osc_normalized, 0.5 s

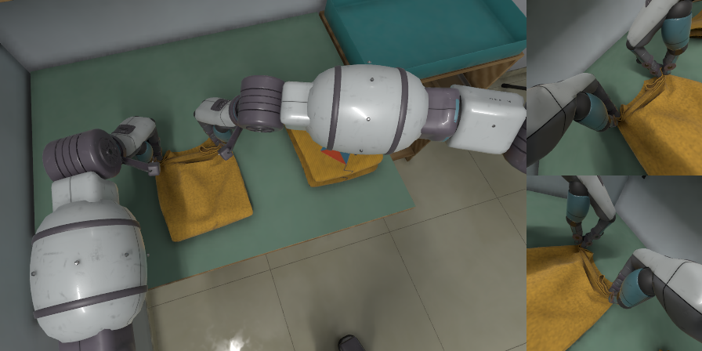R 799 63 49, -3 0 -100, 94 35 -3, 0, tips 19 48 154, 25 65 155, 6 62 154. L 832 221 51, -3 0 -100, -87 50 3, 0, tips 15 -52 153, 27 -65 155, 6 -63 155. Base. Camera 435 161 721, 32 -20 -93, -49 -87 2

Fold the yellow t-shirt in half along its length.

[0.009, -0.003, -0.001, 0.000, 0.006, 0.000, 1.00, 0.000, 0.000, 0.000, 0.000, 0.000, 0.000, 0.000, 0.000, 0.000, 0.006, 0.004, 0.001, -0.002, 0.007, -0.001, 1.00, 0.000, 0.000, 0.000, 0.000, 0.000, 0.000, 0.000, 0.000, 0.000, 0.000, 0.000, 0.000]
